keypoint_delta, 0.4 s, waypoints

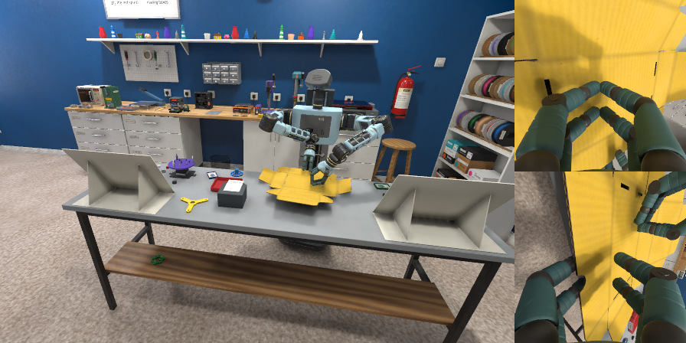R 306 604 1337, -21 67 -71, -19 -74 -64, 31, tips 19 -23 131, 19 24 131, -19 24 131, -19 -23 131. L 317 603 1195, -50 85 15, -81 -53 24, 0, tips 19 6 131, 19 -7 131, -19 -7 130, -19 6 130. Base. Camera 637, 1 42 91, 100 -2 0

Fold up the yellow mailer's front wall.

R500500499495481485505519518t500512496i500483495m500484495r500517494 L500523500501501500501501500t500497499i500504498m500502499r500498499
